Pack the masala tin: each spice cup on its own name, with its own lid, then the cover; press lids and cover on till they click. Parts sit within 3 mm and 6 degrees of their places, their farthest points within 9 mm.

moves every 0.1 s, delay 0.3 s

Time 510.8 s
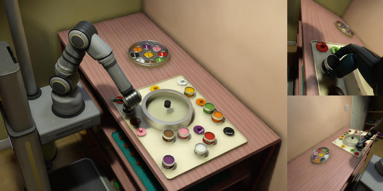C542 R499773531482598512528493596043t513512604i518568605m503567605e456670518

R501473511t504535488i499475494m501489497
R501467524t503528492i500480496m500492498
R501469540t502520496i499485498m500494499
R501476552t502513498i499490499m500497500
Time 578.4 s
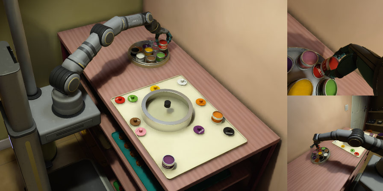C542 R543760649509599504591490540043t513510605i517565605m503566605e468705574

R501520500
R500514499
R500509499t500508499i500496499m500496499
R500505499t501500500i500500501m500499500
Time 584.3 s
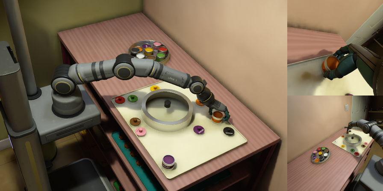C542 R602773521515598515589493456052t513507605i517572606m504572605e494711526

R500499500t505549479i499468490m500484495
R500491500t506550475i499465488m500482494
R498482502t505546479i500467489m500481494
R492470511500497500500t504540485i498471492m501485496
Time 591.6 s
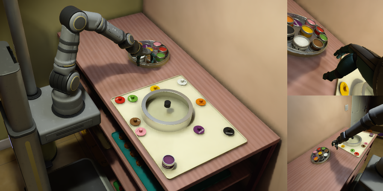C542 R519759597505599512591490540062t513502605i517577605m504577605e444668541

R504500482
R504500481500500500500
R504500481e501499487
R504500482500500500500e502499487
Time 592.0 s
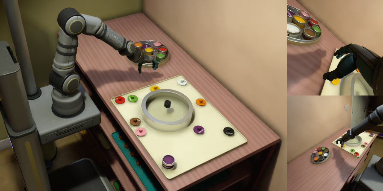C542 R521759585506599511591490540062t513502605i517577605m504577605e444666535

R505500482e502500486
R505500483e502500487
R504500485e502500488
R504500486500500500500
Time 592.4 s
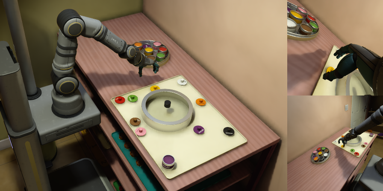C542 R522760578507599511591489540062t513502605i517577605m504577605e444666530

R504500485
R504500485
R504499485
R504499483
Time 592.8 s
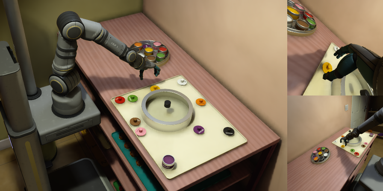C542 R523760572507599511591489540062t513502605i517577605m504577605e444666526

R507500469500500499500
R510500452
R513499439499501498500
R513498435499501498500
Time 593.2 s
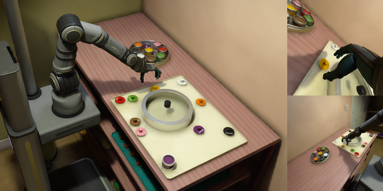C542 R524759567507599511591489540062t513502605i517577605m504577605e444666521

R513499435
R513500435499500498500
R514500435e487528449
R513501435e485530454
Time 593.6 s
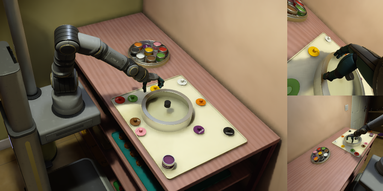C542 R527759548509599510591488540062t513502605i517577605m504576605e443669504

R513500436499501499500e485533458
R513500436e486535461
R513500436499501498500e487536466
R513500436
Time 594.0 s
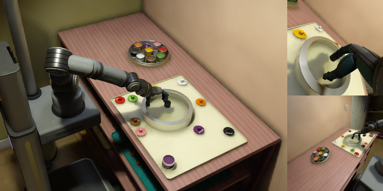C542 R531759524511599509591486540062t513502605i517577605m504577605e438679485

R513500436499500498500
R513500436
R513501436499500499500
R513503437499501499500
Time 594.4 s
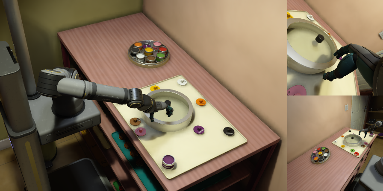C542 R535759500513599509591485539062t513502605i517577605m504577605e433692472

R513506438498501498500
R513508441
R511510450
R508511462499500499500
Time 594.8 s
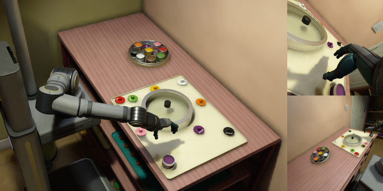C542 R538760477514599508590484540062t513502605i517577605m504577605e432704465

R505508478
hold
hold
hold
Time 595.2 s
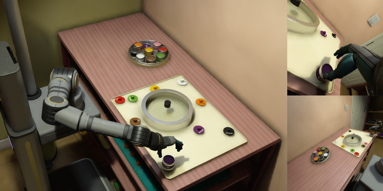C542 R541763458516598507590483540062t513502605i517577605m504577605e437713462

hold
hold
hold
R501500502
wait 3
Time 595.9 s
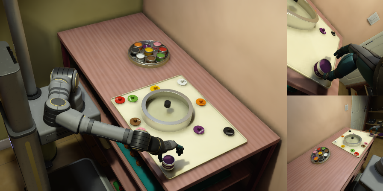C542 R542764455516598506590482540062t513502605i517577605m504577605e437714462

R499506503
R498512504501500501500
R499517503
R500517502t500502500i500497500m500497500e500510498
R500516501t500508500i500492500m500492500e500510498
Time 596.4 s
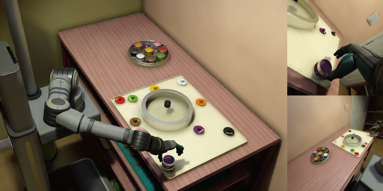C542 R542765456516598506590483540062t513502605i517577605m504577605e437714462

R500513501t500501500i500499500m500499500e500510498
Rt500515499i500491500m500495500e500505499
R501503501t500501500i500498500m500498500
Rt500503500i500496500m500495500
